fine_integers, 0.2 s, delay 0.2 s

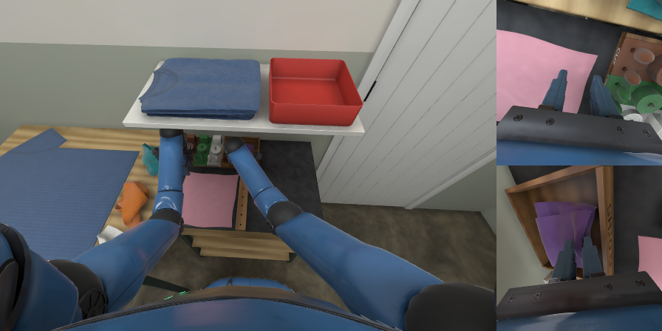R 683 76 54, 50 0 -87, -87 0 -50, 15. L 589 296 72, 0 0 -100, 100 0 0, 38. Head 3 54. Camera 103 4 794, 58 3 -81, 5 -100 0
68273,7566,5364,-19290,19346,-5158,1547,58856,29603,7221,-22202,-22224,-21,3792,511,9500

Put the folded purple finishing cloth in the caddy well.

67738,7661,6449,-19351,19397,-5087,1547,58849,29595,7230,-22202,-22224,-24,3851,534,9492
